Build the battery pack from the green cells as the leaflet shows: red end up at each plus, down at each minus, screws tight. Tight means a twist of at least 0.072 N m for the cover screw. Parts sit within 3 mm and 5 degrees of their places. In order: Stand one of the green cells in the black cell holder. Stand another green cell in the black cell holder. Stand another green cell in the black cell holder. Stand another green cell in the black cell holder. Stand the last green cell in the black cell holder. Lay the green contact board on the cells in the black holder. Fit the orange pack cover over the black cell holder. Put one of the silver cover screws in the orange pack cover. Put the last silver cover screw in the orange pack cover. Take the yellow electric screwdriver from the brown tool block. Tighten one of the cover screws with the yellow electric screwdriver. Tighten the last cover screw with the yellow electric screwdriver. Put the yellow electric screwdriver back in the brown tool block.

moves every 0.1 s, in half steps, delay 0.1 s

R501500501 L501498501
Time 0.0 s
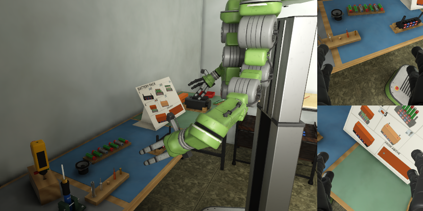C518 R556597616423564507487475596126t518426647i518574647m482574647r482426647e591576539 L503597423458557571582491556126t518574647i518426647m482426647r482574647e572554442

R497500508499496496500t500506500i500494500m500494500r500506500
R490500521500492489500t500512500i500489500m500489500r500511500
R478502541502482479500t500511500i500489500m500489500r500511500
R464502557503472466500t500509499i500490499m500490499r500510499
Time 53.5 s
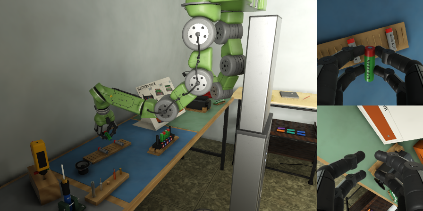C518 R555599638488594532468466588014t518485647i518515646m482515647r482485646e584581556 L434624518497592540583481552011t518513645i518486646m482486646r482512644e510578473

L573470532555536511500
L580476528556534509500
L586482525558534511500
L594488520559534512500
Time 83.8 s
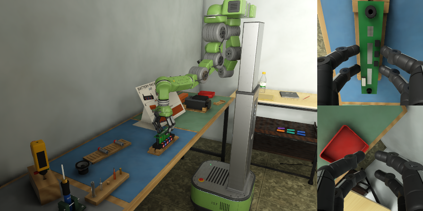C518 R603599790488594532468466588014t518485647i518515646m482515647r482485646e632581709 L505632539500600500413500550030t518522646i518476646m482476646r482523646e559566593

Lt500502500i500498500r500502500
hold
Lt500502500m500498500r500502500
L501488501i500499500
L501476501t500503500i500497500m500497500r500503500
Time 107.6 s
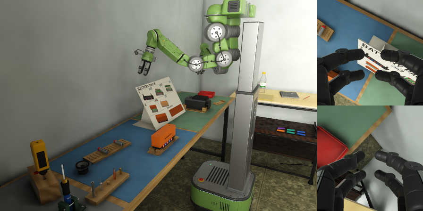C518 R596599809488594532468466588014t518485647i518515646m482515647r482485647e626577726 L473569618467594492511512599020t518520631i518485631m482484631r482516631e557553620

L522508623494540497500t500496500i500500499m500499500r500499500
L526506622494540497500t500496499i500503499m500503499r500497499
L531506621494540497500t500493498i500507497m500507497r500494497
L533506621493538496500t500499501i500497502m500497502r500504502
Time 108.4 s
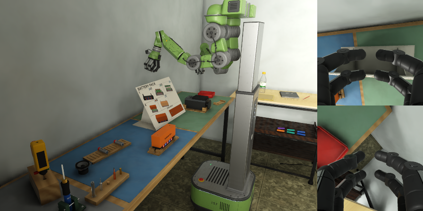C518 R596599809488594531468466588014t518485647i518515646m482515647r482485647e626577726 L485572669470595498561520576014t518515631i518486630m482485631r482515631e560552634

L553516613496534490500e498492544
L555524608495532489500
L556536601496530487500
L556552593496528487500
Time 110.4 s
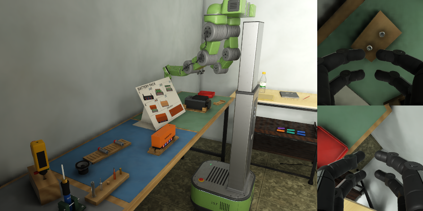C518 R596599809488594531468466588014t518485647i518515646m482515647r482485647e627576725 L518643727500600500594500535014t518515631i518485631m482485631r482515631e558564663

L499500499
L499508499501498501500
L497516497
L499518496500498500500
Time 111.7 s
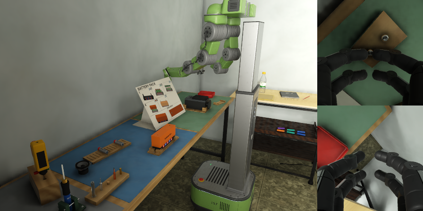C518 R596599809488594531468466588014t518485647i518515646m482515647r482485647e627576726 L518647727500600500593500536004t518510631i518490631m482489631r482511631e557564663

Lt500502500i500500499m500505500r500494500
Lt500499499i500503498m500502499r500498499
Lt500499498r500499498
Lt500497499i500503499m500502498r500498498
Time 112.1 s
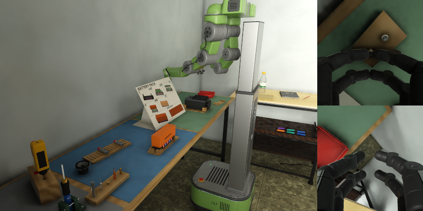C518 R596599809488594531468466588014t518485647i518515646m482515647r482485647e627576726 L518647727500600500593500536004t518510631i518491631m482493631r482506632e557564663

hold
L500496497t500498499r500498499
L500488497i500504498
L500482497
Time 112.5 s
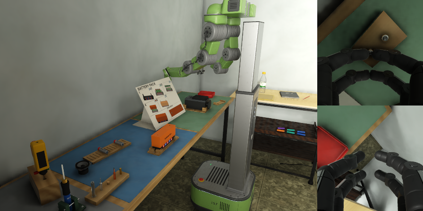C518 R596599809488594531468466588014t518485647i518515646m482515647r482485647e627576726 L518647727500600500593500536003t518510631i518490631m482493630r482506630e557564663

L501478499
L501484499
hold
hold
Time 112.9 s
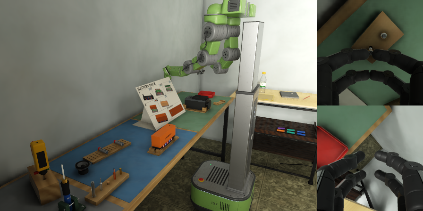C518 R596599809488594531468466588014t518485647i518515646m482515647r482485647e627576726 L518643727500600500593500536003t518510631i518491631m482493630r482506630e558564663

L501498496
hold
hold
L499486496
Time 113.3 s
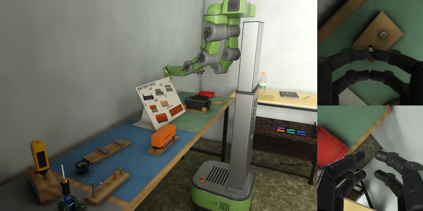C518 R596599809488594531468466588014t518485647i518515646m482515647r482485647e627576726 L518643727500600500593500536003t518510631i518491631m482493630r482506630e558564663

L497468494501500501500
L493440490503498503500
L488416481503498506500e507496479
Re499508504 L479394476504496507500e506492475
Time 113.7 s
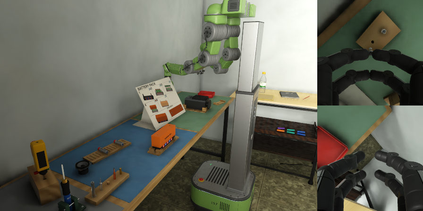C518 R596599810488594531468467589014t518485647i518515646m482515647r482485647e627576726 L517637726499600501593501536003t518510631i518491631m482493630r482506630e559564661

L475384468504494510500
L468380461504492510500
L465382456504492510500
L463388447506488509500
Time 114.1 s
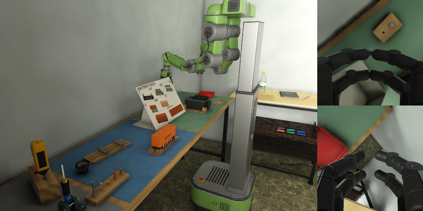C518 R596599809488594531468466588014t518485647i518515646m482515647r482485647e626577726 L511611720491599505591506540003t518510631i518491631m482493630r482506630e560561655

L459394440507484510500
L453404429507482510500
L450414417508478509500
L449424407507476507500e495486460
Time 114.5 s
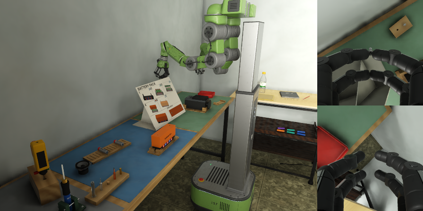C518 R596599809488594531468467588014t518485647i518515646m482515647r482485647e626577726 L502591707483598509586510550003t518510631i518491631m482493630r482506630e561556648

L448434400508472506500e494490462
L449448393510470504500e494492459
L450458387510470502500
L452468382508468500500
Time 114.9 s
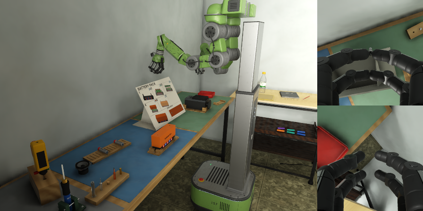C518 R596599809488594531468467589014t518485647i518515646m482515647r482485647e626577726 L491578687478597512574509567003t518510631i518491631m482493630r482506630e560553639

L454474380507466499500
L457480380507466499500e488500464
L460486381509466497500e485504467
L462492378507466496500e485498464
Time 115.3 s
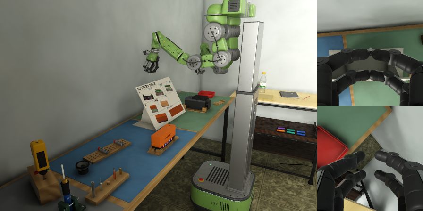C518 R596599809488594531468466588014t518485647i518515646m482515647r482485647e626577726 L482573663476596513556503583003t518510631i518491631m482493630r482506630e559552631

L464494374506464494500e485490464
L468498375506464494500e481492466
L471504375507464493500e479494467
L474506375506464492500
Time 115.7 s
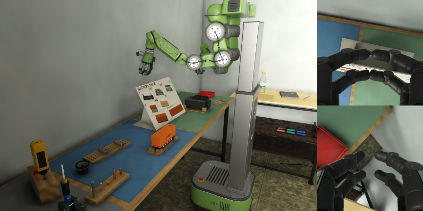C518 R596599809488594531468466588014t518485647i518515646m482515647r482485647e626577726 L475573641476596513537497593003t518510631i518491631m482493630r482506630e556551623

L478512374504462493500
L482514375504460493500
L485518375503460492500
L488522375504460490500
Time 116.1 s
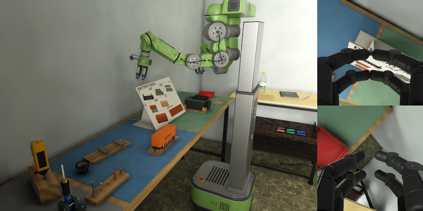C518 R596599809488594531468466588014t518485647i518515646m482515647r482485647e626577726 L470575615479597511511491599003t518510631i518491631m482493630r482506630e552548615

L492528377503460492500
L498532377503458492500
L505536378502458490500e481504457
L512540380502456490500e484508454
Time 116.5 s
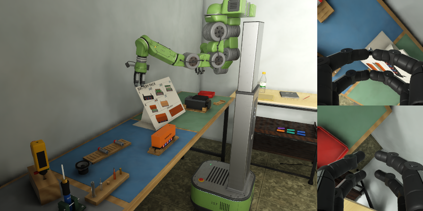C518 R596599809488594531468466588014t518485647i518515646m482515647r482485647e626577726 L468581587484598509478487597003t518510631i518491631m482493630r482506630e547546606

Re499502501 L517546383499456490500e485512456
Re500496500 L523550389499456490500e492512457
Re500494500 L530556393499458490500e496514459
Re500496500 L540560397499458490500e502518462
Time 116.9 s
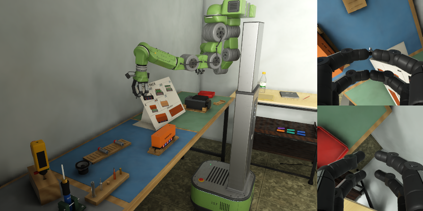C518 R596599809488594531468466588014t518485647i518515646m482515647r482485647e626577726 L472591563489599506448489585003t518510631i518491631m482493630r482506630e544548597

L547564402497458491500
L554568409497458491500
L561572416496458493500
L568574426496458493500
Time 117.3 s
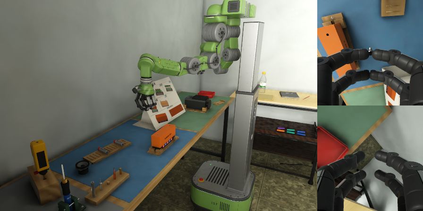C518 R596599809488594531468466588014t518485647i518515646m482515647r482485647e626577726 L482605542495600504425493566003t518510631i518491631m482493630r482506630e545551588

L570576435496460493500
L566572447496466493500
L553564460496474496500
L536548477497484497500
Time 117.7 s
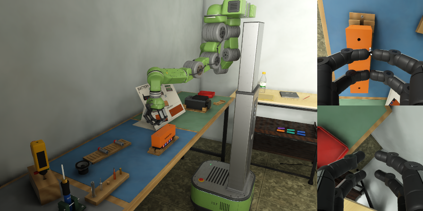C518 R596599809488594532468466588014t518485647i518515646m482515647r482485647e626577726 L495620529499600502410498544003t518510631i518491631m482493630r482506630e550556584

L519528490499492499500
L506512497
hold
L503498500
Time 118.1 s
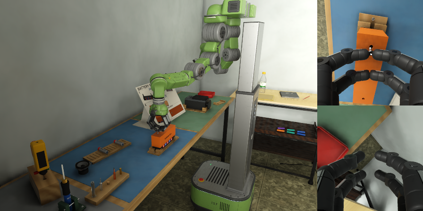C518 R596599809488594532468466588014t518485647i518515646m482515647r482485647e626577726 L498626527500600501408499538003t518510631i518491631m482493630r482506630e551558583

hold
L503498500
L500500500
L500504500
L501508501
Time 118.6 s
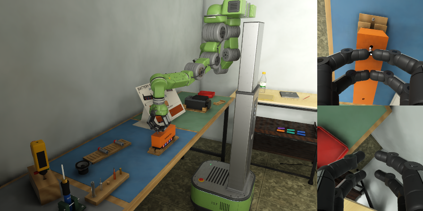C518 R596599809488594532468466588014t518485647i518515646m482515647r482485647e626577726 L498626527500600501408499539003t518510631i518491631m482493630r482506630e551558583

L501512501
L501510501
L503508500
hold
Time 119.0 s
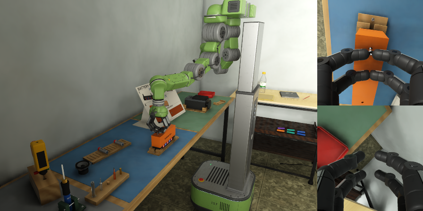C518 R596599809488594532468466588014t518485647i518515646m482515647r482485647e626577726 L498628527500600501408499539003t518510631i518491631m482493630r482506630e551559583

L503500500
hold
hold
Rt500497501i500503501m500503501r500497501
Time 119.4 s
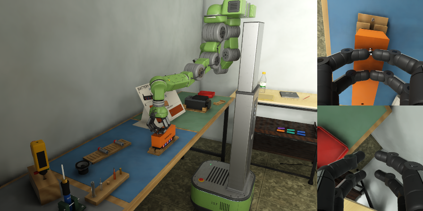C518 R596599809488594532468466588014t518485647i518515646m482515647r482485647e626577726 L498629527500600501408499539003t518510631i518491631m482493630r482506630e551559583

Rt500483505i500517505m500517505r500483505
Rt500466505i500538505m500538505r500462505
Rt500450500i500549500m500550500r500450500
Rt500462496i500542495m500542495r500458495
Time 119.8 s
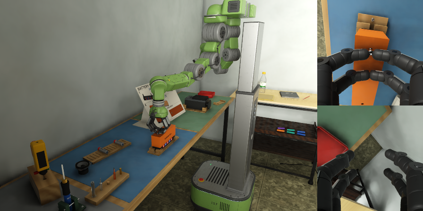C518 R596599809488594532468466588066t518459652i518541652m482541653r482459652e626577726 L498629527500600501408499539003t518510631i518491631m482493630r482506630e551559583

Rt500475494
hold
hold
hold
